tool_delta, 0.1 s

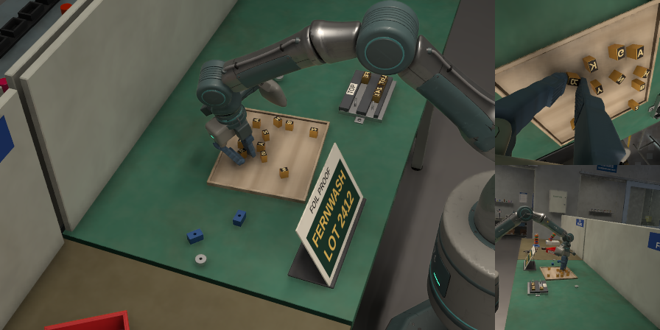R -30 1198 1258, 24 96 17, 77 -30 57, 18. Base. Camera 1225, -2 70 71, 100 3 0

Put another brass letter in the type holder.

R500501498500500500492 B500500500
